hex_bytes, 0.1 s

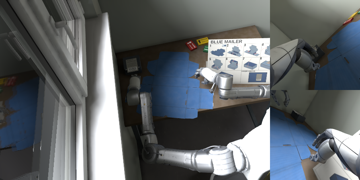R 196 1504 1051, -23 92 31, -54 -38 75, 34, tips 14 25 134, 25 76 135, 6 76 135, -11 77 131. L -212 1486 1048, -9 87 49, -8 49 -87, 25, tips 15 -30 134, 25 -72 135, 6 -71 135, -11 -72 131. Base. Camera 2373, -13 82 55, 99 15 0

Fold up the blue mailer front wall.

7F8807802800800800AB18008008008008008008008008008008008007EA72E8BE87A81E77AC16800800800800800800800800800800800800800800800
